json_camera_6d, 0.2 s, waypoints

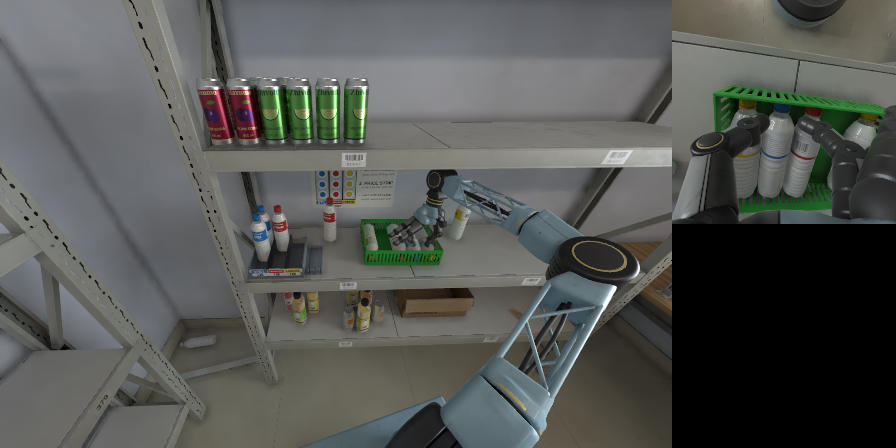R 361 78 978, -11 87 47, -99 -4 -15, 38, tips 0 -32 176, 30 125 157, 0 29 178, -30 125 157. Base. Head -15 34. Camera 1651, 0 -83 -56
{"arm": {"position": [0.361, 0.078, 0.978], "rotation": [0.112, 0.484, -0.868, -0.988, -0.040, -0.150], "gripper": 0.038, "thumb": [0.000, -0.032, 0.176], "index": [0.030, 0.125, 0.157], "middle": [0.000, 0.029, 0.178], "ring": [-0.030, 0.125, 0.157]}, "base": [0.000, 0.000, 0.000], "head": [-0.270, 0.595]}

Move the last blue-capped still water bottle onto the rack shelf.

{"arm": {"position": [0.359, 0.103, 0.991], "rotation": [0.119, 0.487, -0.865, -0.984, -0.055, -0.167], "gripper": 0.037, "thumb": [0.000, -0.032, 0.176], "index": [0.030, 0.125, 0.157], "middle": [0.000, 0.029, 0.178], "ring": [-0.030, 0.125, 0.156]}, "base": [0.000, 0.000, 0.000], "head": [-0.270, 0.595]}
